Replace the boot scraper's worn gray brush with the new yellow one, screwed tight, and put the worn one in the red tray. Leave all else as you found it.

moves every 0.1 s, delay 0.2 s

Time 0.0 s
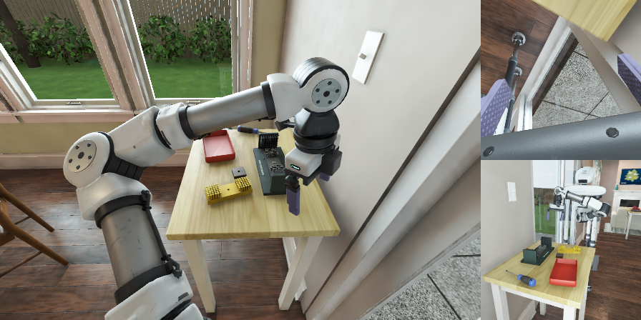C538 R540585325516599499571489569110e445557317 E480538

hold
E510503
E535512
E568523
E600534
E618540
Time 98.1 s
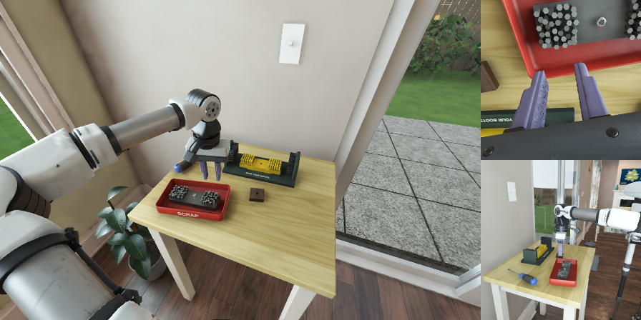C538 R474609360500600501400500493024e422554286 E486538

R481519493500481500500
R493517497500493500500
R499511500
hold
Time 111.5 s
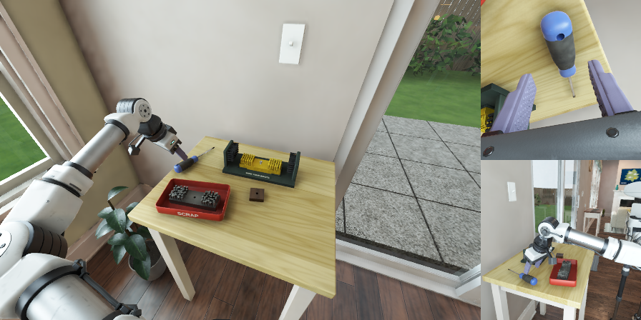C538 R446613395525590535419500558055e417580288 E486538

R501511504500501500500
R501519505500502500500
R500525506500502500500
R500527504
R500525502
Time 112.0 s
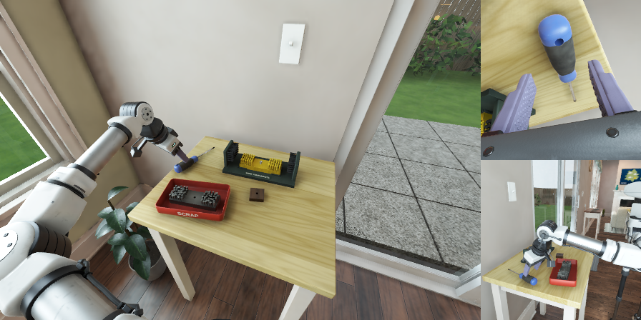C538 R446619397525590534420500560055e417584290 E486538

R500519500
R500514500
R500507500
hold
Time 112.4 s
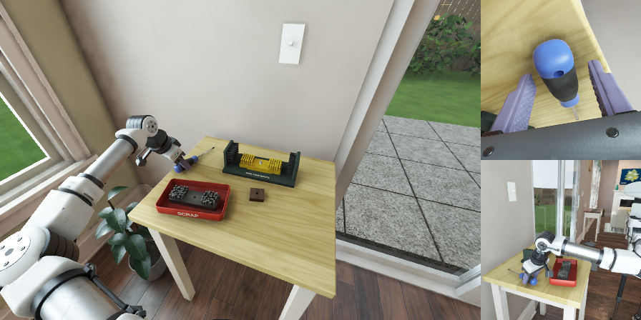C538 R446627398526590534420500560055e417587290 E486538

hold
R500500500500500500460
R500500500500500500460
R500500500500500500460
hold
R500500500500500500460
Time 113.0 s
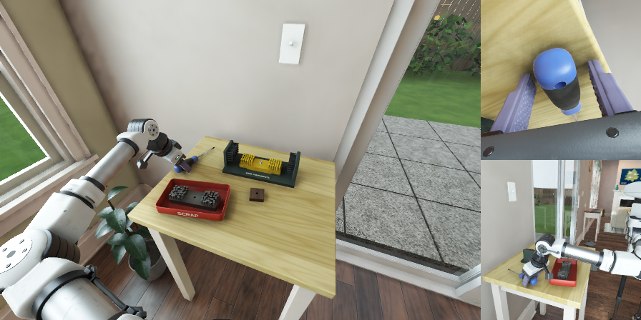C538 R446629398526590534420500560055e417588290 E486538

R500500500500500500490
R500500500500500500490
R500500500500500500490
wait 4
R500492500500500500508
R501482499
R507467494499500501500
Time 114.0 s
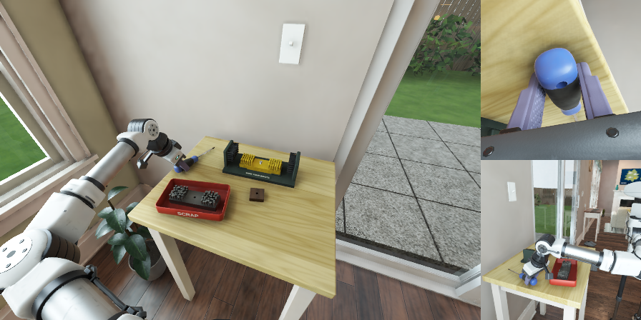C538 R446629398526590534420500560033e417588290 E486538

R515457488497499501500
R525452481496498501500
R534452475495497501500
R537453471494497502500
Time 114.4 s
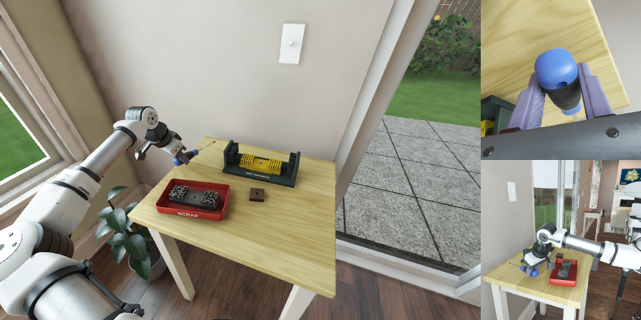C538 R449617395524591533420500560034e417581290 E486538

R539455470493496502500
R542460467492495503500
R545468465490495504500
R548480462488493505500
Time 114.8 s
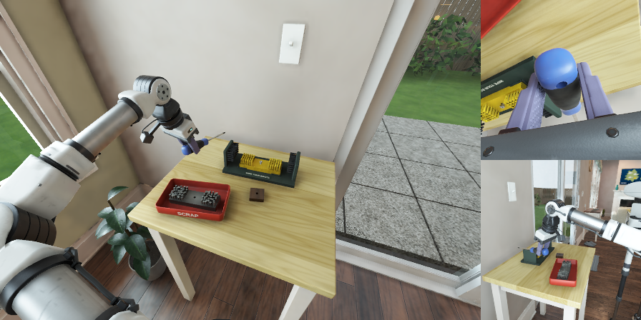C538 R464597384520594526417502556034e419567289 E486538

R551492459486492505500
R551505458485490507500
R549515460485490508500
R544520464486490508500e522488522
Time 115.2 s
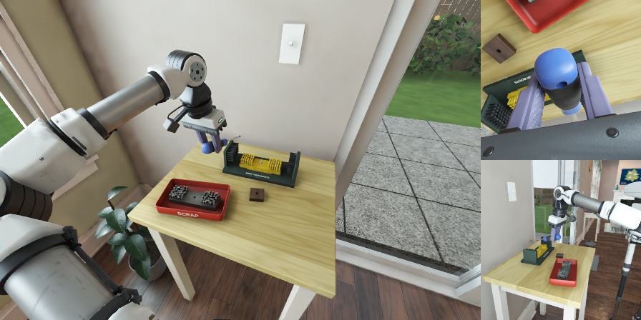C538 R484588368511599512412504546034e425553291 E486538

R536519469488492507500e518504526
R526514478491494505500e513509522
R516509487494496503500e509505514
R507504494
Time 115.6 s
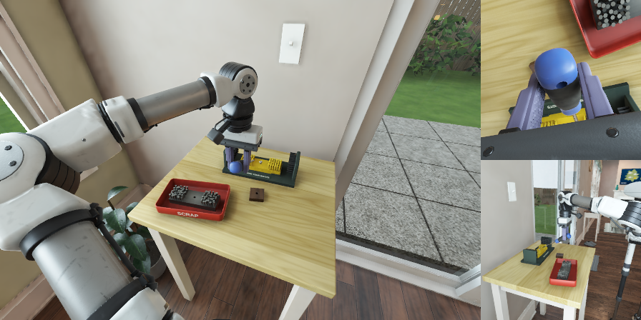C538 R502595353499600494406501533034e433548300 E486538

hold
R500500500
hold
R500501501
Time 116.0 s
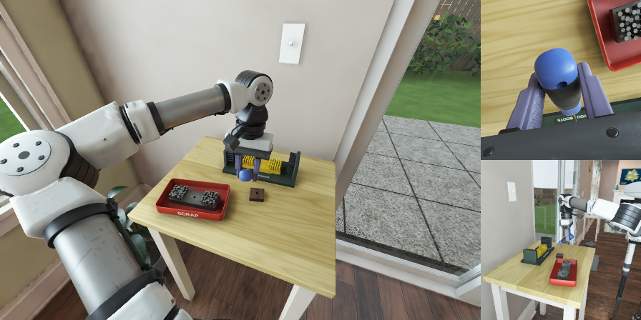C538 R506597349496599488404500530034e436549304 E486538

R501505503
R502510506
R504512511
R504510515501500500500
R506499518502500500500
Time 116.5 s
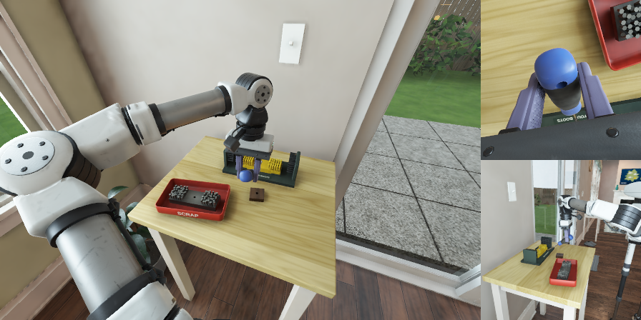C538 R507600351497599488405500530034e437551306 E486538

R507486520503500499500
R507480522503500499500
R507480523504500499500
R507481523
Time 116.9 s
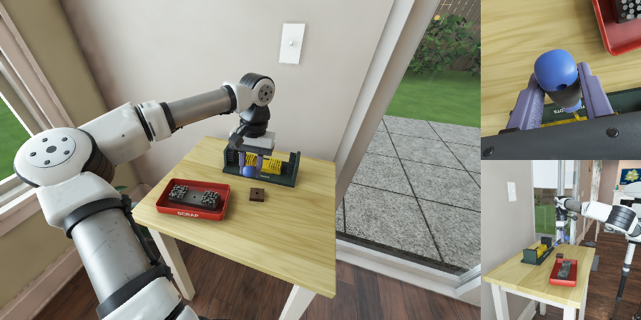C538 R509599358497599489405500530034e440551309 E486538

R508482524503500499500
R508486526503500499500
R508488527503500499500
R509490528503500499500
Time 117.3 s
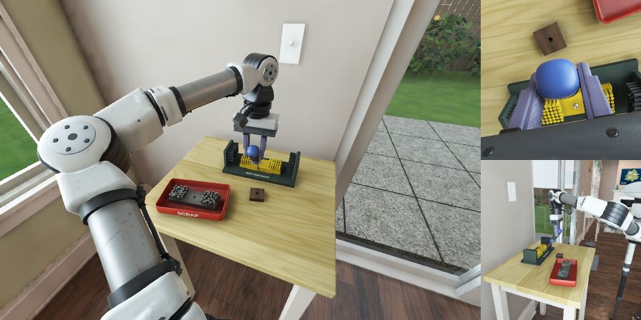C538 R512591367498600493405500530033e446548313 E486538

R510492528503500499500
R509495529504500500500
R509497528504500500500
R507500524
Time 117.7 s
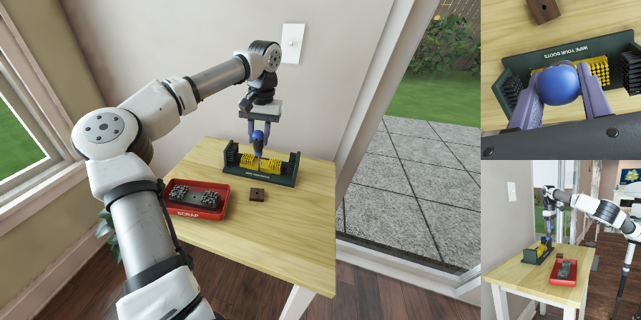C538 R515587379499600496405501530033e454547318 E486538

R505502518502500499500
R502503510
hold
hold
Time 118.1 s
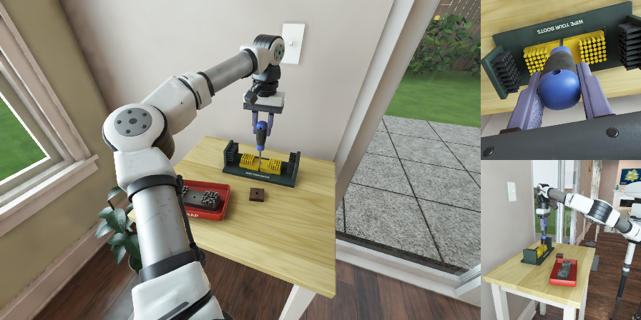C538 R519585389500600499405500530033e462548323 E486538

hold
R499498499501496500507
R499492498501490500500
R499482497500475500500
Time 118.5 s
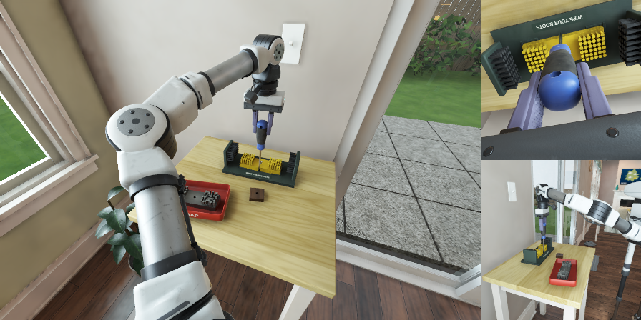C538 R519585389500600500404500528033e462548322 E486538

R500477498500460500500
R501480502499449500500
R502486505499443500500e512493501
R502493507500441500500e510500504
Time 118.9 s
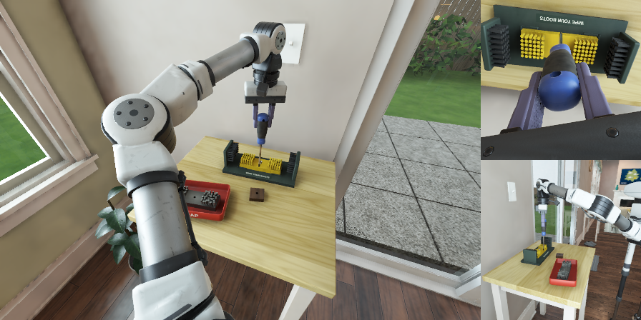C538 R519577389500600500403500477032e465542320 E486538

R503499508500440500500
R503501509500440500500
R503501509500441499500e509501505
R503501509500444499500e507504506
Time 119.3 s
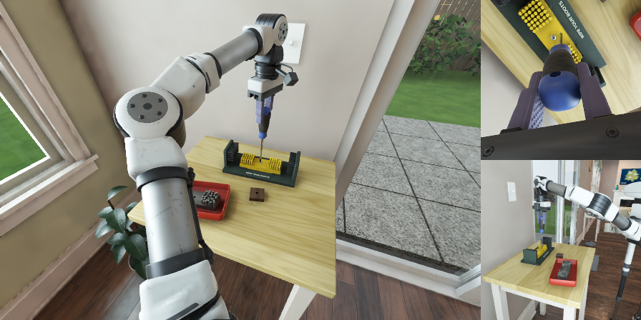C538 R519575392500600500445500417032e468541321 E486538

R502501509500448500500e508502504
R502501506500461500500e507498501
R502500503500475500500
R500500502500487500500
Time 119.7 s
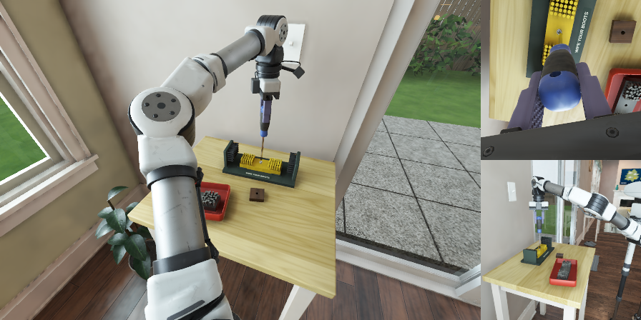C538 R521576396500600500524500403032e473541323 E486538

hold
hold
hold
R500503499
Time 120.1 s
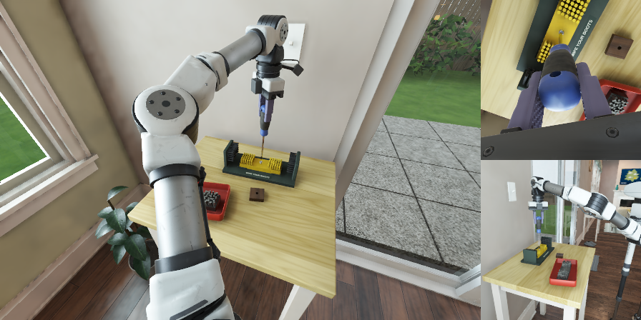C538 R521576396500600500535500406032e474541323 E486538

R500505499
R499506500
R499505500
R500505500
R500505500
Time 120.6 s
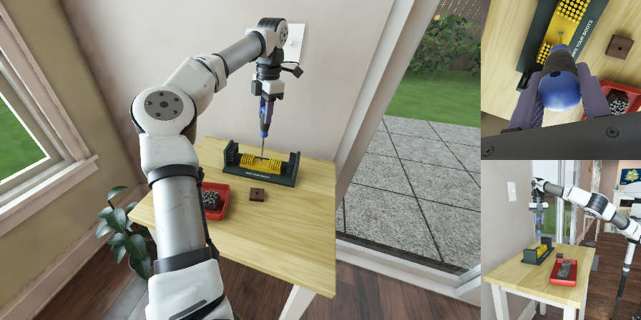C538 R521578396500600500535500406032e472542323 E486538

hold
hold
hold
R500503500500524500490
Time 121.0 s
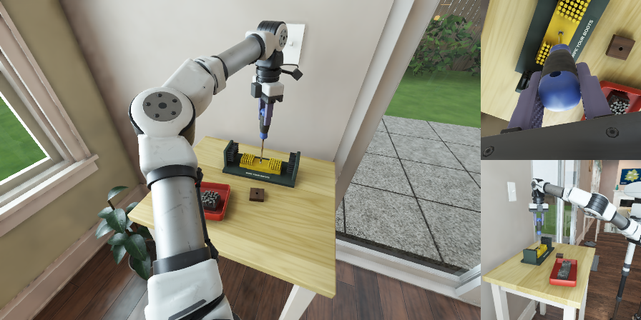C538 R521579396500600500535500406032e472542323 E486538

R500503500500548500500
R500503501500559500500
R500503501500559500500
R500502500500559500500
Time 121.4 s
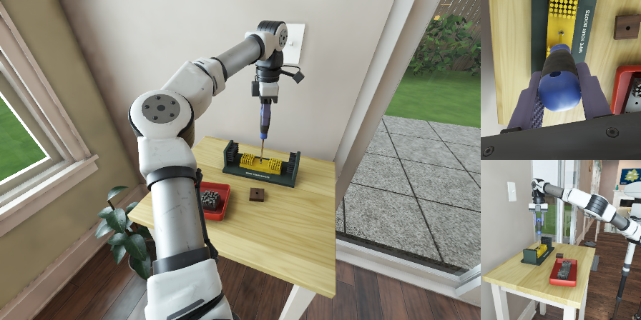C538 R521579396500600500482500402032e471544324 E486538

R500502500500560500500
R500502500500560500500
R501502501500560500500
R501502500500560501500
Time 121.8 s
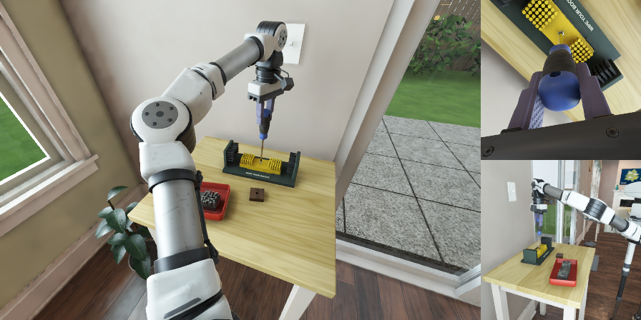C538 R520579396500600500420500440032e471546325 E486538

R501502500500560501500
R500502500500560500500
R499502501500560500500
R500502500500560500500
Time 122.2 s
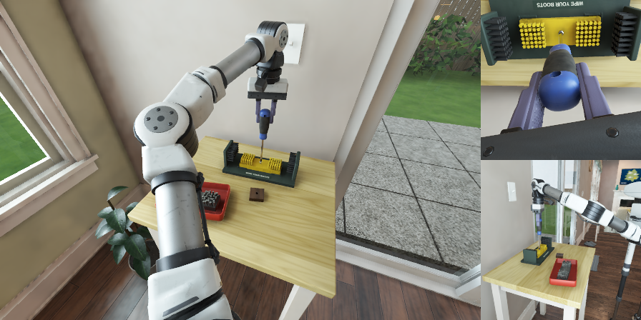C538 R521579396500600501402499521032e471549327 E486538

R500502500500560500500
R500502500500560500500
R500502500500559500500
R500502500500559501500
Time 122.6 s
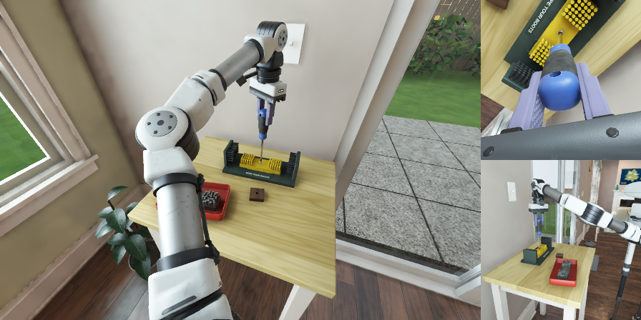C538 R521579396500600500452500588032e471551328 E486538

R500502500500560501500
R500502500500560500500
R500502500500560500500
R500502500500560500500e500498500
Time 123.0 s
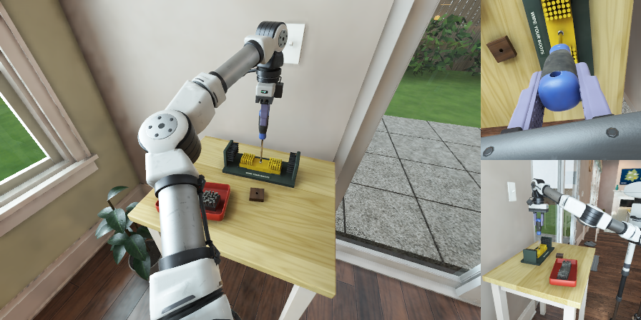C538 R521579396500600500545500589032e471554329 E486538

R500502500500556501500
R500502500500536500500
R500502501500514500500
hold
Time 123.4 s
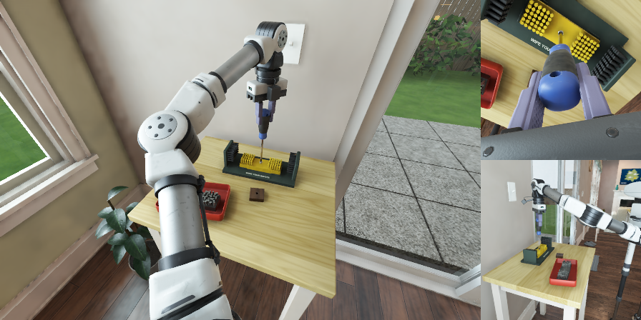C538 R521579396500600500593500537032e471553328 E486538

hold
R500499500500500500500
R500496500500496500500
R500496500500476500500
R501497500500454500500
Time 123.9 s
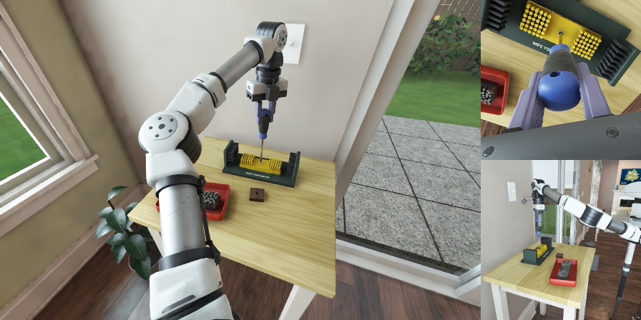C538 R521579396500600500594500535032e471553328 E486538

R501500500500442500500
R500500500500439499500
R500500500500439499500
R500499501500440499500
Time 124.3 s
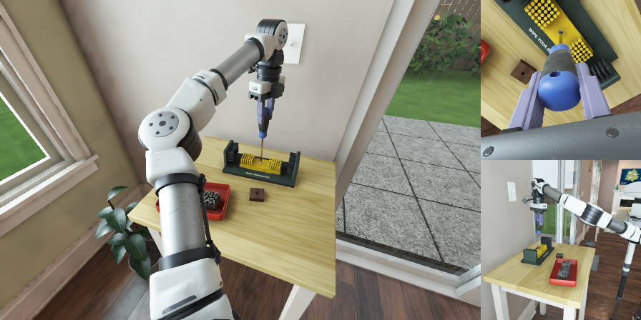C538 R521578396500600500562500579032e471552328 E486538

R500500501500440500500
R500500500500439500500
R500500500500439499500
R500500500500439499500
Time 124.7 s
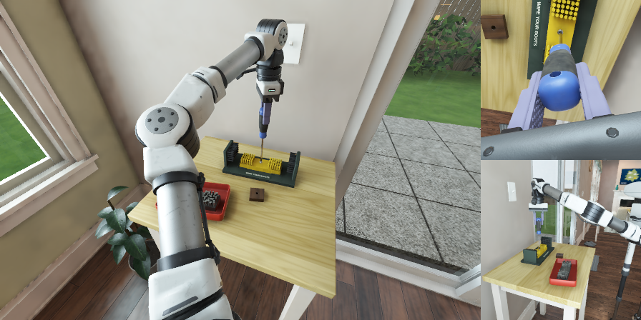C538 R521578396500600500480500598032e471549327 E486538

R499500500500439499500
R499499500499440500500
R499499500500440500500
R500500500500439500500
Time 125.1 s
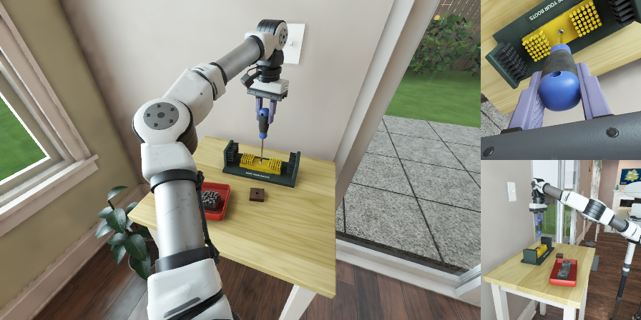C538 R521578396500600500411500546032e471547325 E486538

R500500500500439500500
R500500500500439499500
R500500500500440499500e501496498
R500500500500440499500
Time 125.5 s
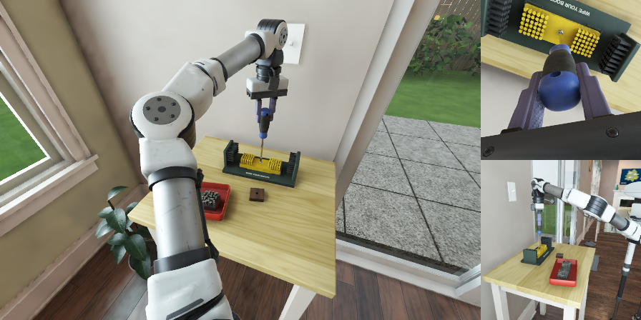C538 R521578396500600500412500452032e472543324 E486538

R500500500499439500500e502498499
R500500499499439500500e500502502
R500500499500439500500
R500501500500444500500
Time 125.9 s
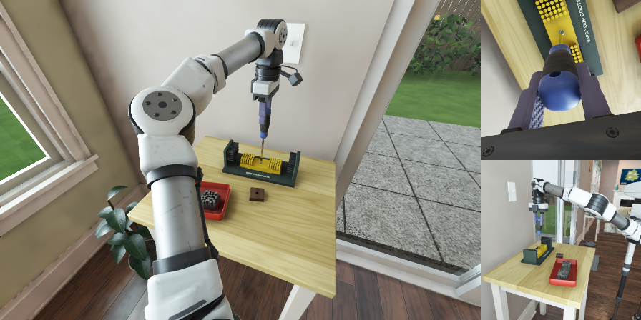C538 R521578396500600500470500405032e472541323 E486538

R500503500500464500500
R500505500500490500500
R500505500500521500500
R500503500500546500500
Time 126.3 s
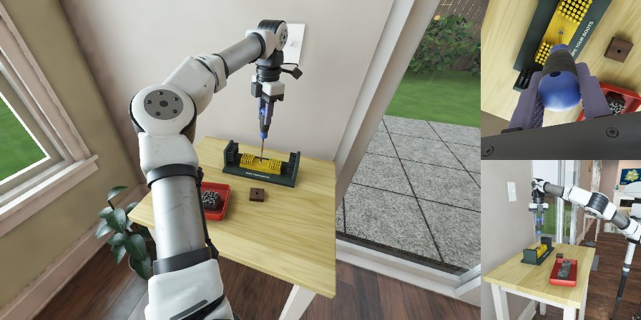C538 R521579396500600500542500409032e472541323 E486538

R500503501500559500500
R500503501500562500500
R500503501500562500500
R500503500500562500500
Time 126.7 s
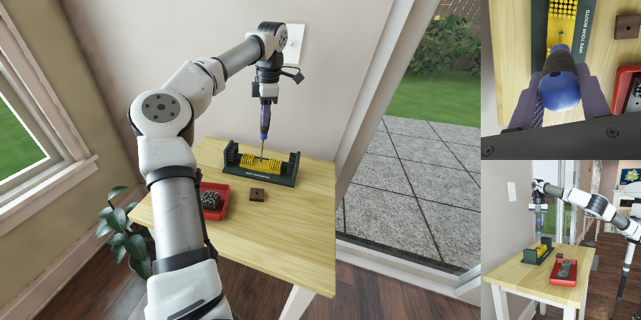C538 R521579396500600500481500402032e471544324 E486538

R500503501500562500500
R500503501500562500500
R500503500500562501500
R501503500500562501500
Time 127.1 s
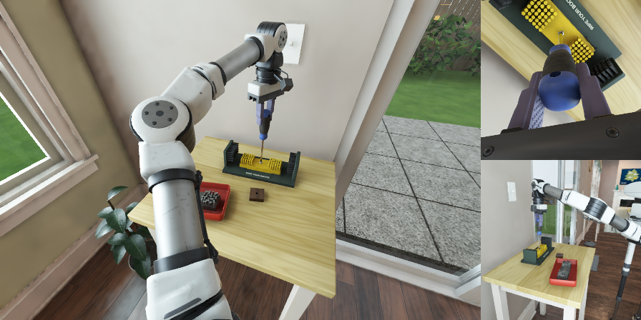C538 R521579396500600500412500452032e471547326 E486538

R500503500500561500500
R500503501500561500500
R500503500500562500500
R500503500500562501500
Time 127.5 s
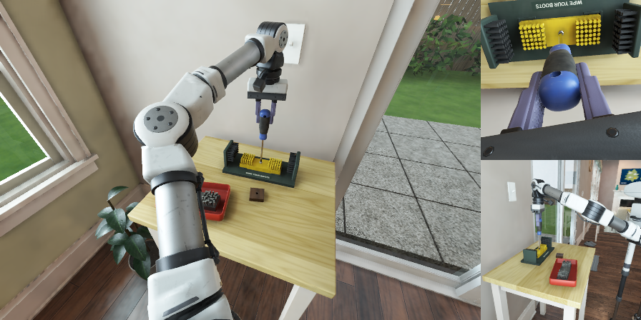C538 R521579396500600501403500526032e471549327 E486538

R500503500500562501500
R500503500500562500500
R500503501500562500500
R500503501500562500500
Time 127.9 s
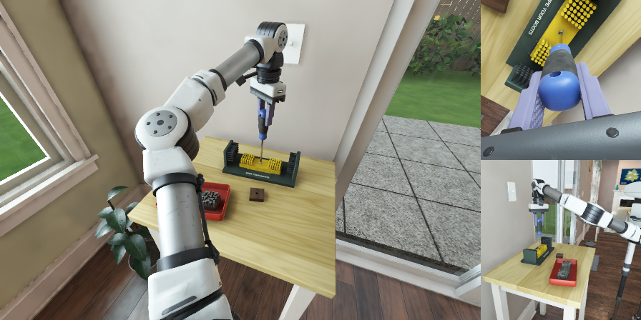C538 R521579396500600501458499591032e470551328 E486538

R500503500500562501500
R500503500500562500500
R500503500500562500500
R500503501500558500500
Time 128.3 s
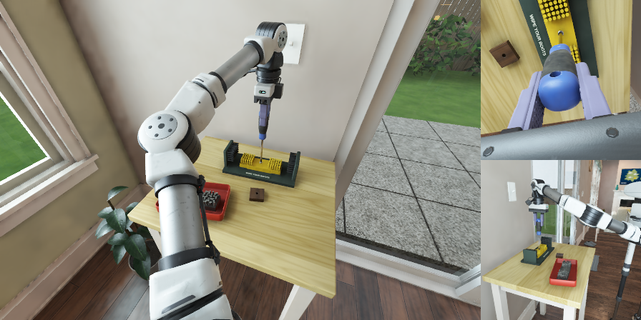C538 R521579396500600500553500585032e471554329 E486538

R500503501500537500500
R500503501500515500500
hold
hold
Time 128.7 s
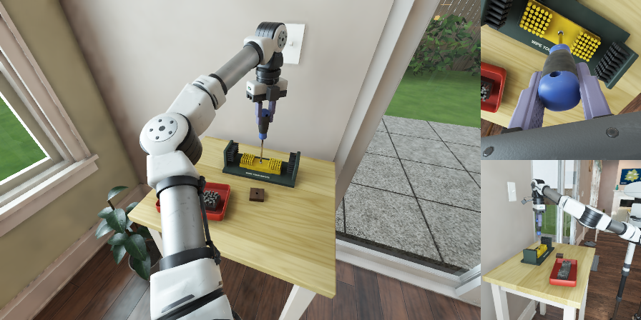C538 R521579396500600500593500538032e471555329 E486538

R500499500
R500496500500497500500
R500496500500477500500
R501498500500454500500
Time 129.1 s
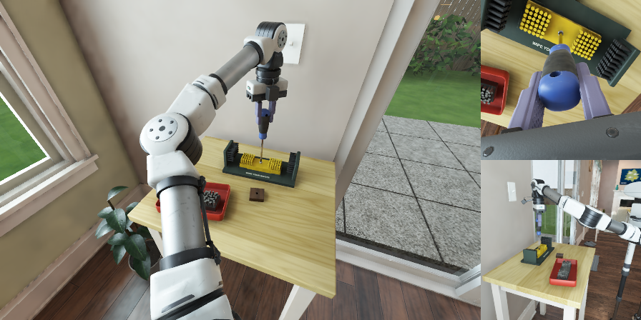C538 R521579396500600500593500536032e471555329 E486538

R501499500500442500500
R500499500500439499500
R500500500500439499500
R500500501500440499500
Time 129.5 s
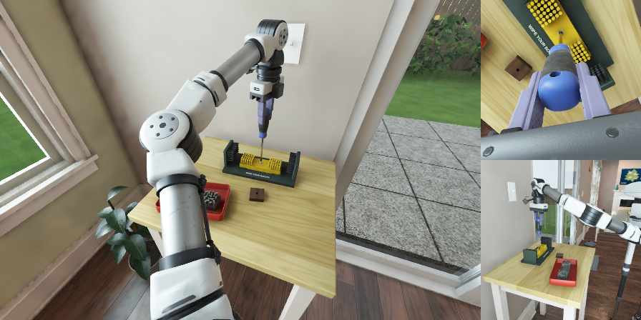C538 R521578396500600500553500585032e471553328 E486538

R500500501500440500500
R500500500500439500500
R500500500500439499500
R499500500500439499500
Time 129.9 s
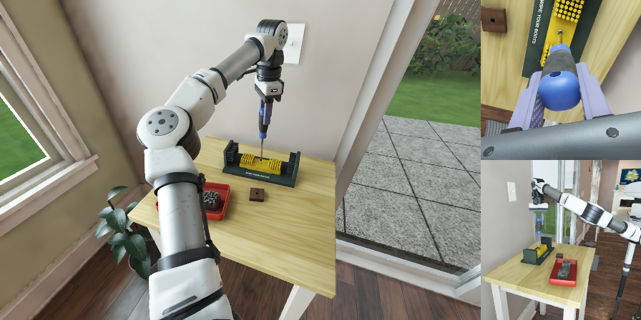C538 R521578396500600500458500591032e471550327 E486538

R499500500500439499500
R500499500500440500500
R500500500499440500500
R500500500499439499500
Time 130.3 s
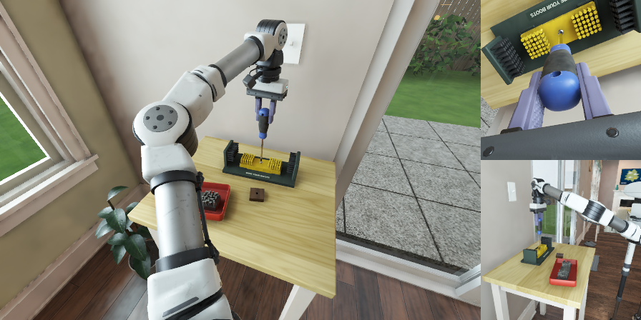C538 R521578396500600500404500526032e471548326 E486538

R499500500500439499500
R499500500500439500500
R500500500500440500500
R501500500500440500500e502495498
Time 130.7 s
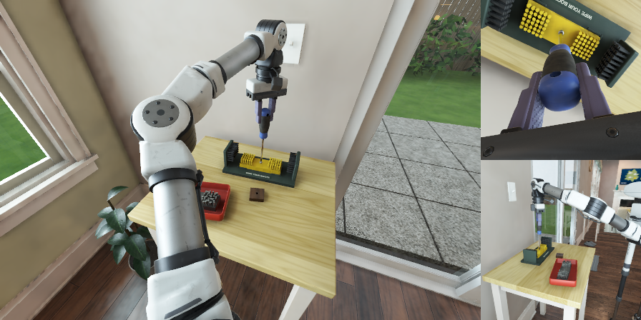C538 R520578396500600500418500443032e471545325 E486538

R500500500500439500500
R500500500500439499500
R500499499500439499500
R500500499499443500500
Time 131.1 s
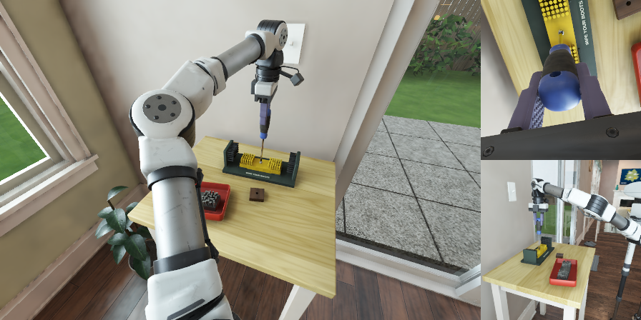C538 R521578396500600500481500402032e472543324 E486538

R500503500499464500500
R500506500500490500500
R499505500500522500500
R500503500500547500500
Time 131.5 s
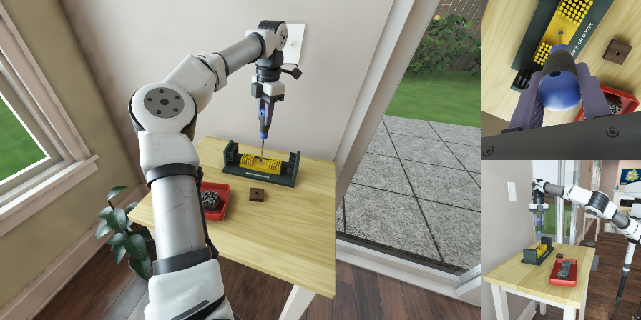C538 R521579396500600500543500410032e473540322 E486538

R500503501500559500500
R500503501500561500500
R500503501500561500500
R501503500500562501500
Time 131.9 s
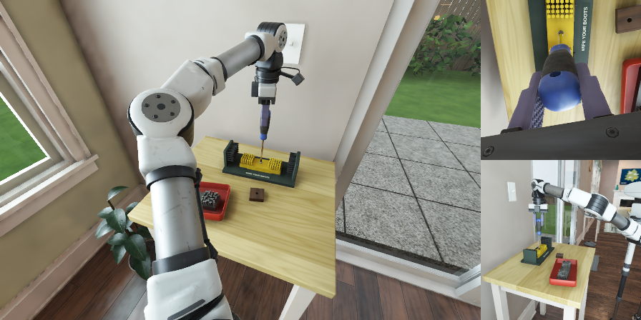C538 R520579396500600500470500405032e471543324 E486538

R501503500500562501500
R500503501500562500500
R500503501500562500500
R500503500500562500500
